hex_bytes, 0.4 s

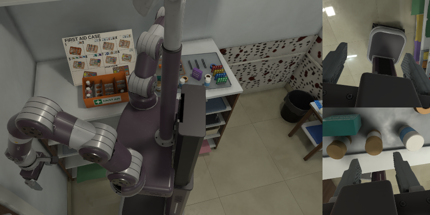R 88 1054 1027, -1 100 -2, 97 1 23, 56. L -459 955 373, 0 100 0, 11 0 99, 94. Base. Camera 1168, 2 80 61, 100 -2 0

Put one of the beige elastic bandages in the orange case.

8977E69007FA81581A66B800800800800800800000800800800
